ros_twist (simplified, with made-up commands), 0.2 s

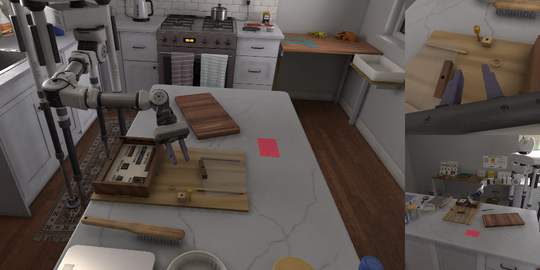R 933 -77 989, 78 -25 -57, -31 -95 -1, 32. Base. Camera 1512 -570 1570, -59 60 -54, 70 71 3

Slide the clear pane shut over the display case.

twist: {linear: {x: 0.063, y: 0.186, z: -0.018}, angular: {x: 0.00, y: 0.02, z: -0.71}}
gripper: {position: 0.032}
cmd_vel: {linear: {x: 0.000, y: 0.000}, angular: {z: 0.00}}
